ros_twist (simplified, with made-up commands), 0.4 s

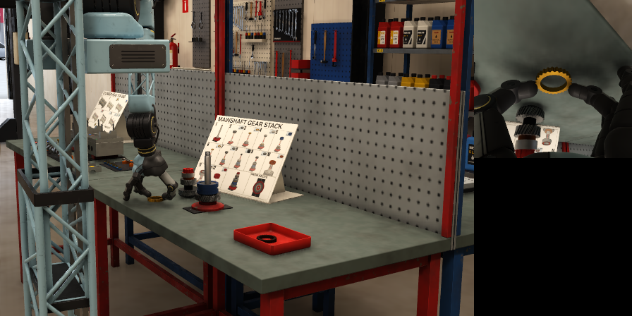R 319 460 22, 25 24 -94, -64 77 3, 46, tips 0 -36 158, 30 108 169, 0 34 161, -30 104 172. Camera -356 -1657 544, 41 89 -17, 91 -42 1

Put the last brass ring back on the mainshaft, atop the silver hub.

twist: {linear: {x: 0.001, y: -0.001, z: 0.185}, angular: {x: -0.01, y: -0.01, z: 0.00}}
gripper: {position: 0.032}
thumb: {thumb_x: 0.000, thumb_y: 0.000, thumb_z: 0.000}
index: {index_x: 0.000, index_y: -0.020, index_z: 0.011}
middle: {middle_x: 0.000, middle_y: 0.000, middle_z: 0.000}
ring: {ring_x: 0.000, ring_y: -0.010, ring_z: 0.005}
